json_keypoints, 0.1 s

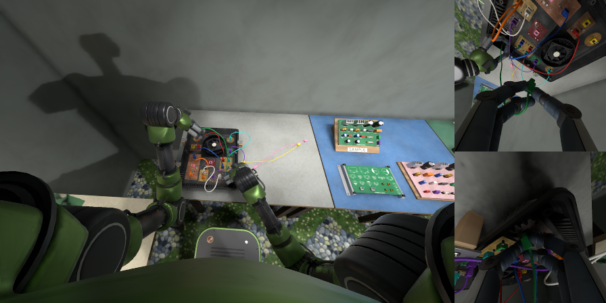R 418 28 47, 17 51 -84, -85 51 14, 0, tips 0 -12 148, 12 7 140, -12 -5 136. L 518 140 268, 16 -54 -83, 85 51 -16, 0, tips 0 9 146, 12 -11 145, -12 1 139. Base. Camera 101 5 802, 52 3 -85, 6 -100 0
{"right": {"points": [398.0, -33.7, 148.4, 426.4, 23.0, 46.0, 409.4, 33.2, 48.9], "thumb": [0.0, -11.7, 147.7], "index": [11.5, 6.8, 140.2], "middle": [-11.5, -4.7, 135.7]}, "left": {"points": [498.3, 204.7, 367.4, 526.3, 145.5, 266.4, 509.4, 135.3, 269.6], "thumb": [0.0, 9.3, 146.4], "index": [11.5, -11.4, 144.8], "middle": [-11.5, 1.2, 138.7]}, "base": [0.0, 0.0, 0.000]}

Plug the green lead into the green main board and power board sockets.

{"right": {"points": [398.8, -33.5, 150.1, 427.2, 23.3, 47.8, 410.3, 33.4, 50.7], "thumb": [0.0, 8.6, 138.3], "index": [11.5, -15.0, 128.7], "middle": [-11.5, -6.3, 134.6]}, "left": {"points": [498.4, 204.7, 367.2, 526.4, 145.5, 266.1, 509.5, 135.4, 269.4], "thumb": [0.0, -10.6, 137.0], "index": [11.5, 13.7, 130.8], "middle": [-11.5, 5.6, 136.2]}, "base": [0.0, 0.1, 0.000]}
